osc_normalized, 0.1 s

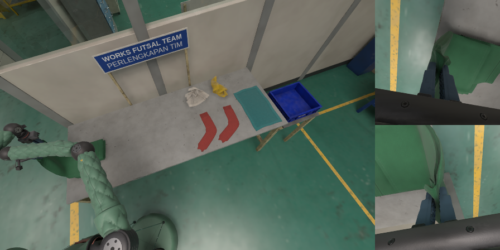R 818 383 1086, 17 1 -99, 0 100 1, 9. L 948 384 1086, -5 0 -100, 1 -100 0, 9. Base. Camera 93 -632 2160, 46 -8 -88, -33 -94 -9

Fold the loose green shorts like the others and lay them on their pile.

[0.001, -0.071, -0.004, 0.000, 0.000, 0.000, 0.91, -0.001, -0.077, -0.005, 0.000, 0.000, 0.000, 0.92, 0.000, 0.000, 0.000]
